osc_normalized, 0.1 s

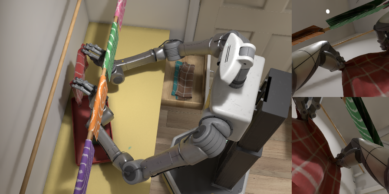R 756 -67 1078, 90 -8 42, -41 14 90, 0, tips 18 46 135, 27 55 136, 6 53 137, -11 52 131. L 719 110 1079, 90 -11 43, 43 4 -90, 0, tips 17 -45 135, 27 -54 136, 9 -54 137, -12 -51 131. Base. Camera 156 771 2441, 16 -45 -88, -94 -33 0

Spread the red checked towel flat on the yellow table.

[0.017, -0.081, 0.000, -0.005, 0.007, 0.003, 1.00, 0.000, 0.000, 0.006, 0.000, 0.000, 0.000, 0.000, 0.000, 0.000, 0.000, 0.000, 0.000, 0.018, -0.084, 0.002, 0.004, 0.002, -0.005, 1.00, 0.000, 0.000, 0.000, 0.000, 0.000, 0.000, 0.000, 0.000, 0.000, 0.000, 0.000, 0.000, 0.000, 0.000, 0.000]
